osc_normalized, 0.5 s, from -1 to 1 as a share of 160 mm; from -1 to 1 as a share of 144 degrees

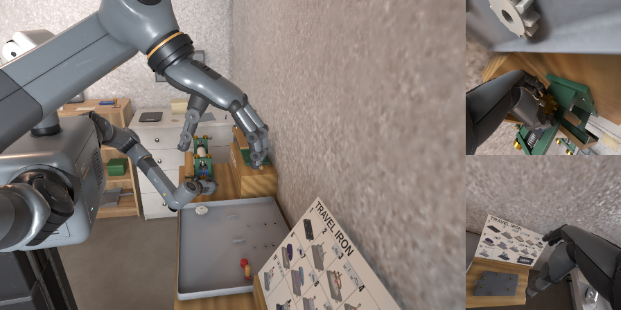R 413 -331 590, 0 0 -100, 91 -42 0, 96, tips 17 -13 122, 29 106 123, 6 107 125, -18 107 121. L 471 427 78, 6 100 -1, -87 6 48, 52, tips 17 -13 124, 27 -81 125, 6 -81 125, -13 -40 66. Base. Camera 342 -729 775, 20 88 -44, 98 -22 1

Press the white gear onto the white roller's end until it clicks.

[0.000, 0.000, 0.000, 0.000, 0.000, 0.000, -1.00, 0.000, 0.000, 0.000, 0.000, 0.000, 0.000, 0.000, 0.000, 0.000, 0.000, 0.000, 0.000, -0.027, -0.280, 0.006, -0.016, -0.011, 0.003, -0.15, 0.001, 0.017, -0.002, -0.002, -0.017, 0.000, 0.000, -0.020, 0.000, 0.000, 0.000, 0.000, 0.000, 0.000, 0.000]
